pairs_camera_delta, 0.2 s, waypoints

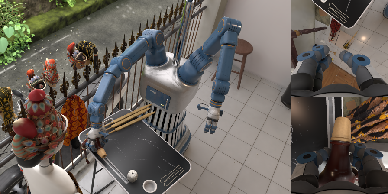R -267 274 1631, -1 96 28, -72 19 -67, 35, tips 0 -29 115, 15 27 116, -15 31 117. L 331 153 1514, -19 93 32, 13 -29 95, 19, tips 0 11 116, 15 -31 120, -15 -30 121. Camera 2086, 11 -72 -68

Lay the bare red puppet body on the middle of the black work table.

R: position x=-1 y=-20 z=-14 rotation rx=-1.0 ry=-1.1 rz=+1.0 grip=-15 thumb thumb_x=+0 thumb_y=+11 thumb_z=-5 index index_x=+0 index_y=-9 index_z=-3 middle middle_x=+0 middle_y=-12 middle_z=-5 | L: position x=+0 y=+0 z=+0 grip=-1 thumb thumb_x=+0 thumb_y=+0 thumb_z=+0 index index_x=+0 index_y=+0 index_z=+0 middle middle_x=+0 middle_y=+0 middle_z=+0
